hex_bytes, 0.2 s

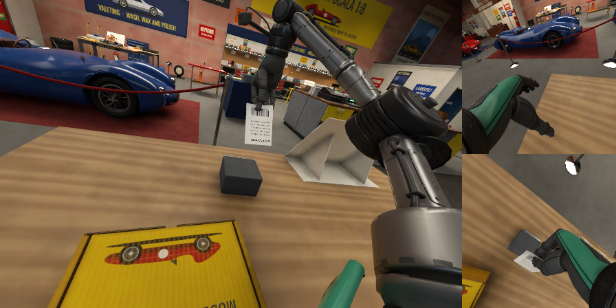R 99 99 470, 5 81 -59, -9 59 80, 0, tips 15 39 124, 21 50 125, 4 49 124, -13 47 122, -28 49 110. L -390 49 211, 16 92 35, 74 12 -66, 96, tips 15 10 124, 21 -104 125, 4 -104 125, -12 -105 122, -28 -101 104. Base. Head -40 14. Camera 1145, 11 48 87, 98 -22 0

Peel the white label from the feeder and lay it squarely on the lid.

7FD77874B800800800FFF8008008008008008008008008008008008008008008008537EB72F800800800000800800800800800800800800800800800800800800800800800800800800
